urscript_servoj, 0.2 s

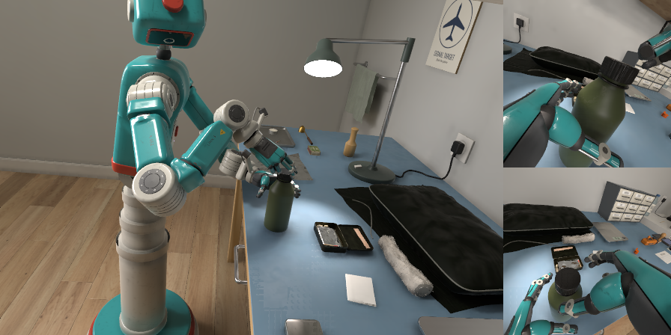R joints 21 55 5 141 41 -94 94, 351 -219 166, 44 43 -79, 69 -73 -1, 59, tips 10 -4 82, 16 65 82, 4 65 83, -7 26 44, -14 25 39. L joints 50 -3 -79 85 -31 -45 152, 364 -200 85, 25 -94 -24, -97 -24 -6, 63, tips 10 20 74, 14 -81 75, 3 -82 76, -8 -82 73, -19 -79 59. Torso joints 260. Camera 202 -912 481, 11 90 -42, 99 -6 12
servoj([0.3729, 0.9649, 0.0937, 2.4551, 0.7131, -1.6445, 1.6417]) # right
rq_move(19) # right
set_thumb([0.010, -0.004, 0.082]) # right
set_index([0.016, 0.065, 0.082]) # right
set_middle([0.004, 0.065, 0.083]) # right
set_ring([-0.007, 0.026, 0.044]) # right
set_little([-0.014, 0.025, 0.039]) # right
servoj([0.8647, -0.0496, -1.3825, 1.4849, -0.5418, -0.7881, 2.6465]) # left
rq_move(0) # left
set_thumb([0.010, 0.020, 0.074]) # left
set_index([0.014, -0.081, 0.075]) # left
set_middle([0.003, -0.082, 0.076]) # left
set_ring([-0.008, -0.082, 0.073]) # left
set_little([-0.019, -0.079, 0.059]) # left
set_torso([0.260])

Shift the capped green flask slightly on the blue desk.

servoj([0.0022, 0.8654, 0.4670, 2.4673, 0.8066, -1.3989, 1.4629]) # right
rq_move(0) # right
set_thumb([0.010, -0.007, 0.082]) # right
set_index([0.016, 0.069, 0.082]) # right
set_middle([0.004, 0.069, 0.083]) # right
servoj([0.8698, 0.0592, -1.3938, 1.6418, -0.5018, -0.8375, 2.6243]) # left
set_thumb([0.010, 0.023, 0.071]) # left
set_index([0.014, -0.085, 0.072]) # left
set_middle([0.003, -0.086, 0.073]) # left
set_ring([-0.008, -0.086, 0.070]) # left
set_little([-0.020, -0.082, 0.056]) # left
